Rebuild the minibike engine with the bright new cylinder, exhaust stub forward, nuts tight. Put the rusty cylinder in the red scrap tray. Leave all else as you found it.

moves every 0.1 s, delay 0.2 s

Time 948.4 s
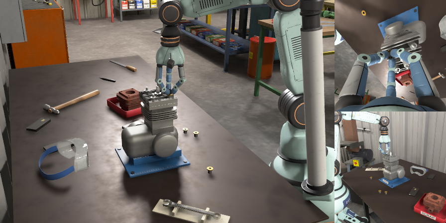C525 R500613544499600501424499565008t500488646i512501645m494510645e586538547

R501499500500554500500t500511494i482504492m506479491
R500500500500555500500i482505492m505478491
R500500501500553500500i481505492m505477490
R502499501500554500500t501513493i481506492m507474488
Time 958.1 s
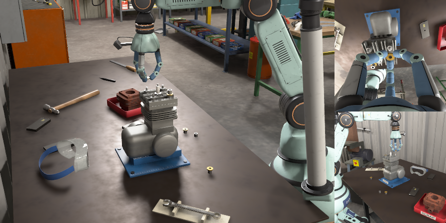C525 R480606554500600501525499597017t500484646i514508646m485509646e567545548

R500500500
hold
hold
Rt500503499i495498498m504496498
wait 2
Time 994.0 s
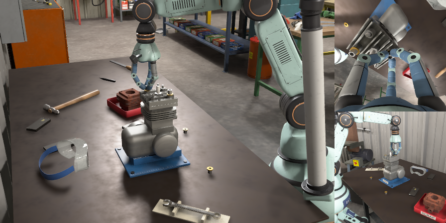C525 R480613554500600500447499585009t500488646i512500645m493510645e567545548

R501499501500553500500t501518490i475500486m513477486
R500499501500555500500t501517490i474501486m511476486
R500499501501554500500t501517490i475503487m508475487
R503498500500553500500t501515491i480507491m507474487
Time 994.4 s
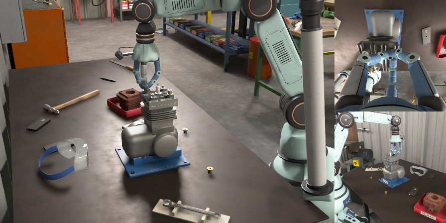C525 R480613554499600500535500594006t500489645i508497643m495512644e567545548

R503498500500554500500t501513493i483510494m505474489
R503498500500554500500t500512493i487500492m508484492
R503498498500549500500t500512494i488500493m508487493
R503498496500532500500t500506496i493503496m501493497
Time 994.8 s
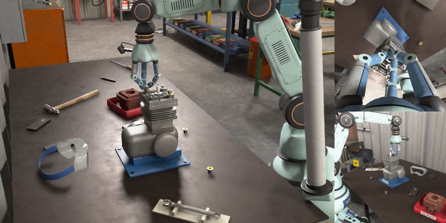C525 R480614555500600501587500549004t500490645i506495642m499511642e567545548

R502498496500512500500t500496500i504510502m489499504
Rt500490502i511514505m480503507
Rt500489502i513515505m477504508
Rt500491502i512512504m476504508
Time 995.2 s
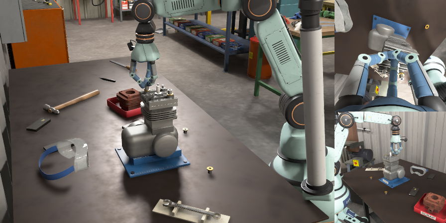C525 R480613555499600501599501512004t500489644i508497642m503509639e567545548

Rt500496501i505506502m480502506
R500501500t500499500i501502500m493499501
Rt500501500m501498499
Ri499499500m505498499
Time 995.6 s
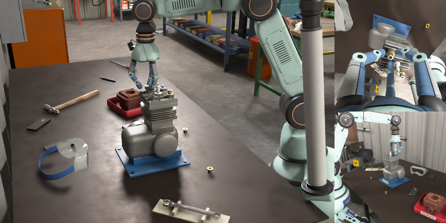C525 R480613554499600501599501513030t500479647i519511647m478513648e567545548

hold
hold
hold
R500494500t500497500i502501500m498501500
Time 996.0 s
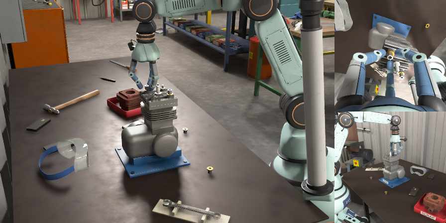C525 R480613554499600501599501513026t500480646i518511647m482511647e567545548

R500488500
R503481499500498500500
R508477495500495500500
R522484486500492500500
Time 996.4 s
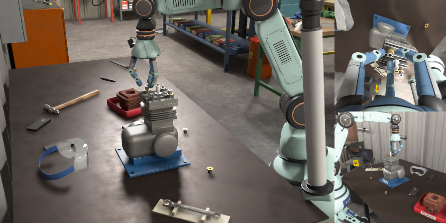C525 R481609554499600501599501513029t500477647i520511647m481511647e567545548

R536495477500490500500
R544500473500489500500
R545502472500489499500
R544504472500489499500
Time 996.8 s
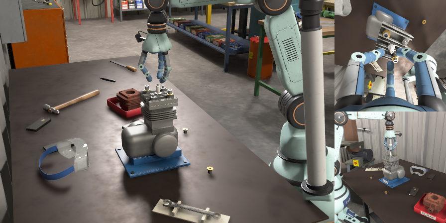C525 R494604545499600501596501528031t500477647i520512647m480512647e582539547

R543506473500488499500
R544512473499488499500
R540520475499488499500
R532532480500487499500
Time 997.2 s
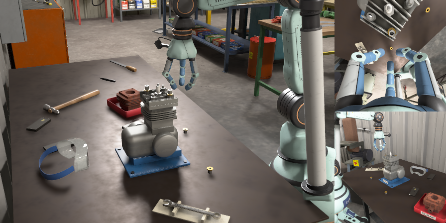C525 R511606535499600502591500542031t500477647i520512647m480512647e595536547

R523541486500487500500
R516548490499488500500
R513550492499489499500
R511551493500489499500
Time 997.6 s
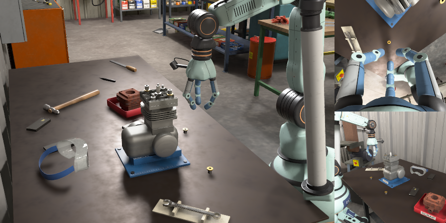C525 R524622526499600501581500559031t500477647i520512647m480512647e604536550

R511551493500489500500
R511551493499489500500
R511550493499489500500
R509548494500489501500
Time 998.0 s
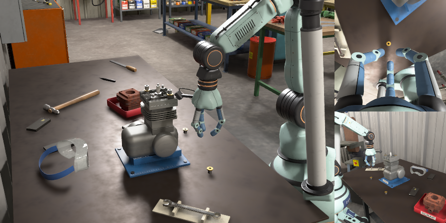C525 R529647523500600501568499573031t500477647i520512647m480512647e597536548

R507541496500491501500
R504531498500493500500
R501519499500496500500
R500509500
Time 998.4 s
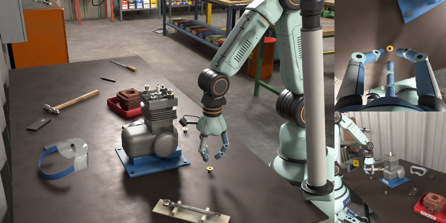C525 R532664521500600501558499581031t500477647i520512647m480512647e588538545

hold
R500500500
hold
hold
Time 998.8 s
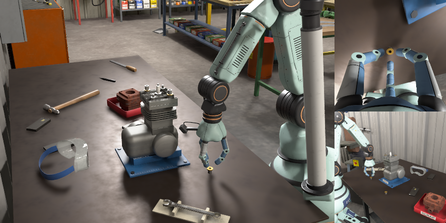C525 R532667521500600501556499583031t500477647i520512647m480512647e584539544

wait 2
R500504500
R500509501
R501511501
R501511500
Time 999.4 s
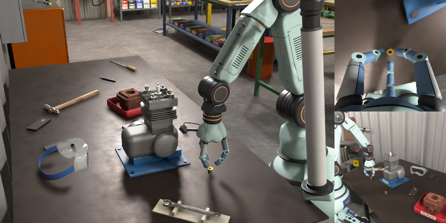C525 R532669521499600501556500583031t500477647i520512647m480512647e583539544

R500510500
R500508500
hold
R500501500
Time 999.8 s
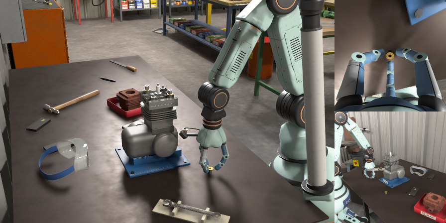C525 R533673521500600501556500583031t500477647i520512647m480512647e579540542

Rt500505500i495497500m505497500
hold
Rt500505500i495497500m505497500
Rt500505500i495497499m506497499
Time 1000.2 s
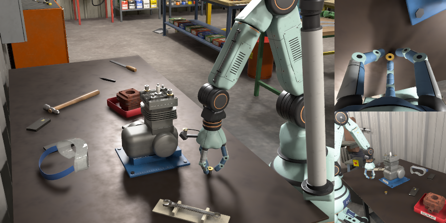C525 R533674521499600501556500583027t500479647i518511647m482511647e578540542

Rt500505500i495497499m505497499
Rt500501500i497498500m501499500
Rt500503498i495497497m505497497
Ri494497497m506496497
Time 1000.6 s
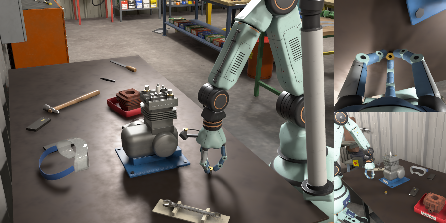C525 R533674521499600501556500583018t500483647i515509647m485509648e578540542

Rt500504498i495497497
hold
hold
R500493500500499500500
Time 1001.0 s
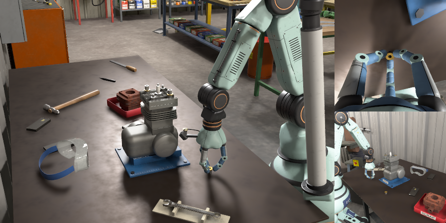C525 R533674521499600501556500583017t500483647i514508647m486508647e578540542

R500485501
R498474503500496500500
R495463505500492500500
R493454507500488500500
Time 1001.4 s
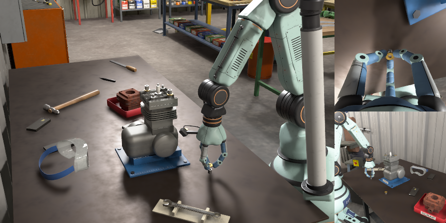C525 R532667521499600501554500584017t500483647i514508647m486508647e584539544

R492450508500487499500
R491447508500486499500
R491447508500486500500
R491446509500486500500
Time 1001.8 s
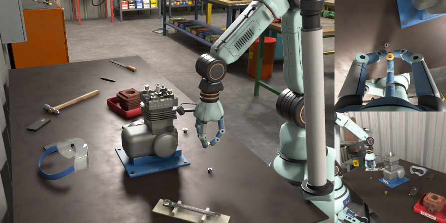C525 R529649524499600501540500592017t500483647i514508647m486508647e595536548

R491448509500486499500
R489448509500486499500
R487450512501486500500
R480456519501485500500
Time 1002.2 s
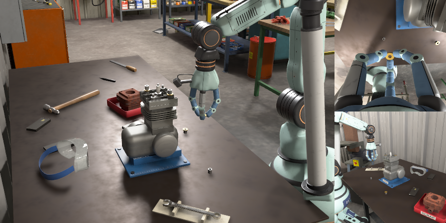C525 R525622529499600500516500599017t500483647i514508647m486508647e606536550

R473464525500484500500
R466476531500484499500
R461484536501485500500
R460490538501486500500
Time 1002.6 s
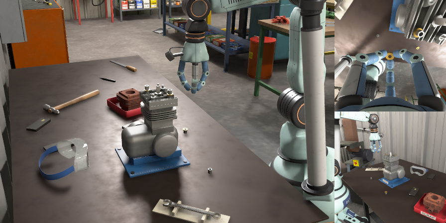C525 R514606539499600500493500600017t500483647i514508647m486508647e601536548

R461493537500486500500
R464498535500486500500
R470504529501487501500
R483511516501491501500
